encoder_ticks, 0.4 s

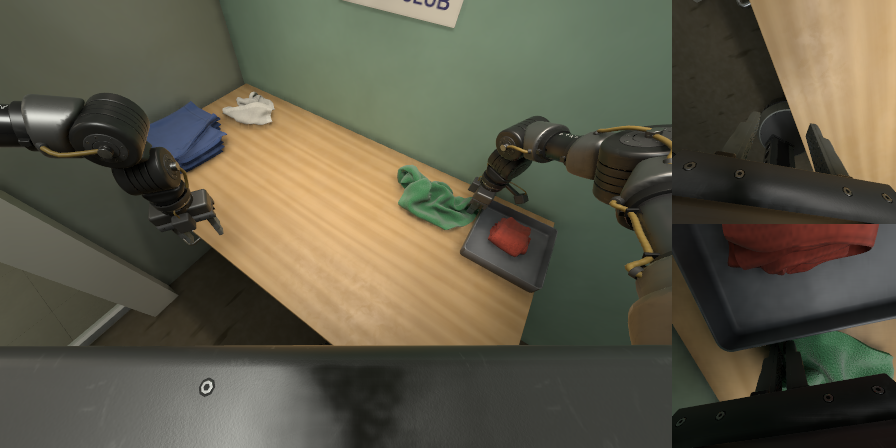R joints 81 36 -117 53 -59 12 59, 599 -450 866, 0 0 -100, -81 59 0, 7. L joints 104 48 -118 125 -70 -2 5, 420 318 1008, 0 -1 -100, 35 -94 1, 59. Torso joints 835. Base. Head 0 57. Camera 119 0 1519, 54 0 -84, 0 -100 0
2971,2457,720,2655,1371,2186,2714,7,3228,2596,710,3472,1248,2025,2103,59,835,0,0,2048,2047,2700

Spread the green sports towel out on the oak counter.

2980,2465,725,2676,1361,2180,2721,8,3228,2596,710,3473,1248,2025,2104,59,835,0,0,2048,2047,2699
